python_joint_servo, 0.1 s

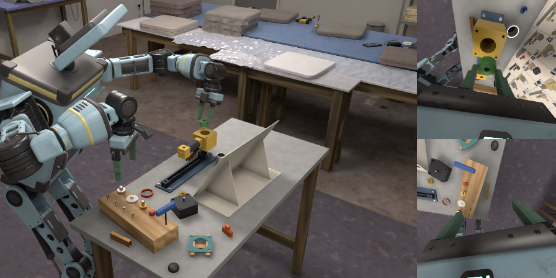R joints 132 62 -90 114 -74 102 -126, 420 -303 317, 0 -1 -100, 0 -100 1, 110. L joints 110 46 -83 78 108 -94 96, 546 275 218, -16 -30 -94, 89 -46 0, 39. Torso joints 452. Base. Camera 876 -1371 1042, -16 86 -48, 98 19 2
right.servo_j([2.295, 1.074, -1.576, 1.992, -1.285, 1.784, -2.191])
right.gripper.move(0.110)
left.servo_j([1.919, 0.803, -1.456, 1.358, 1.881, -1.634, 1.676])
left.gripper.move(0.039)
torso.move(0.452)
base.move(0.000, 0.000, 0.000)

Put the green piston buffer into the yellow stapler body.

right.servo_j([2.296, 1.079, -1.575, 1.996, -1.285, 1.784, -2.192])
left.servo_j([1.920, 0.804, -1.456, 1.365, 1.880, -1.634, 1.681])
left.gripper.move(0.030)
base.move(0.009, 0.014, 0.008)
